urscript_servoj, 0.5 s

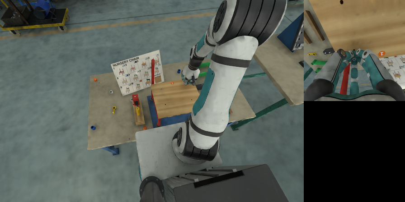R joints 23 25 120 0 34 -45, 473 -174 310, 0 -1 -100, 92 39 0, 0, tips 0 -8 146, 8 -2 145, 4 6 146, -5 7 146, -8 -3 146. Torso joints 805. Base. Head -12 62. Camera 5 172 1033, 46 -10 -88, -21 -98 0
servoj([0.3980, 0.4442, 2.1018, -0.0053, 0.5888, -0.7937])
rq_move(255)
set_thumb([0.000, -0.008, 0.146])
set_index([0.008, -0.002, 0.145])
set_middle([0.004, 0.006, 0.146])
set_ring([-0.005, 0.007, 0.146])
set_little([-0.008, -0.003, 0.146])
set_torso([0.805])
set_base([0.000, 0.000, 0.0000])
set_head([-0.2104, 1.0817])

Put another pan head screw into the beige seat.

servoj([0.3990, 0.4924, 2.0997, -0.0052, 0.5408, -0.7938])
set_thumb([0.000, -0.002, 0.142])
set_index([0.003, 0.000, 0.142])
set_middle([-0.002, -0.002, 0.140])
set_ring([-0.001, 0.002, 0.141])
set_little([0.000, 0.000, 0.141])
set_head([-0.2084, 1.0816])
